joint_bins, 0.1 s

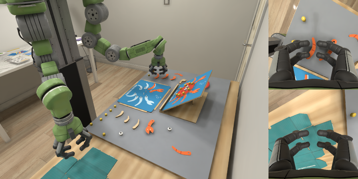R joints 30 -17 67 68 109 161 10, 419 -391 74, 0 0 -100, 36 93 0, 19, tips 18 -18 131, 18 18 131, -18 18 131, -18 -18 131. L joints 17 -24 69 65 101 145 -57, 403 383 44, -14 30 -94, 90 43 0, 16, tips 18 16 130, 18 -17 131, -18 -16 131, -18 16 131. Torso joints 693. Base. Camera 845 -610 580, -47 71 -53, 85 52 -6

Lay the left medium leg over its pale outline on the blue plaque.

128 128 128 128 128 128 128 38 128 128 128 128 128 128 128 128 128 128 128 128 132 129 128 128 129 127 126 33 128 128 128 128 128 128 128 128 128 128 128 128 128 128 128 128
